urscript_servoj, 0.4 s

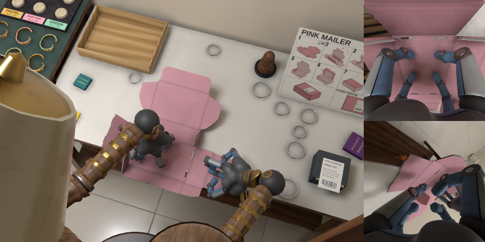R joints 30 -4 -7 86 44 -91 -105, 508 -202 851, 15 69 -70, 11 70 71, 15, tips 0 0 179, 34 0 132, 0 34 132, -34 0 132. L joints -19 5 -7 84 0 -88 -111, 527 35 822, 0 0 -100, 72 69 1, 76, tips 0 48 179, 48 0 178, 0 -48 179, -48 0 179. Torso joints 623. Base. Camera 54 -245 2301, 39 13 -91, 30 -95 -1
servoj([0.5233, -0.0713, -0.1239, 1.4980, 0.7651, -1.5938, -1.8408]) # right
rq_move(236) # right
set_thumb([0.000, 0.000, 0.179]) # right
set_index([0.034, 0.000, 0.132]) # right
set_middle([0.000, 0.034, 0.132]) # right
set_ring([-0.034, 0.000, 0.132]) # right
servoj([-0.3258, 0.0807, -0.1202, 1.4643, 0.0043, -1.5387, -1.9316]) # left
rq_move(156) # left
set_thumb([0.000, 0.048, 0.179]) # left
set_index([0.048, 0.000, 0.178]) # left
set_middle([0.000, -0.048, 0.179]) # left
set_ring([-0.048, 0.000, 0.179]) # left
set_torso([0.623])
set_base([0.000, 0.000, 0.0000])

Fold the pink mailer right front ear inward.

servoj([0.5479, -0.2290, -0.0488, 1.5761, 0.7339, -1.6197, -1.9497]) # right
set_middle([0.000, 0.035, 0.132]) # right
servoj([-0.3259, 0.0823, -0.1203, 1.4612, 0.0041, -1.5378, -1.9315]) # left
set_middle([0.000, -0.048, 0.178]) # left
set_ring([-0.047, 0.000, 0.178]) # left
set_base([0.000, 0.000, 0.0004])
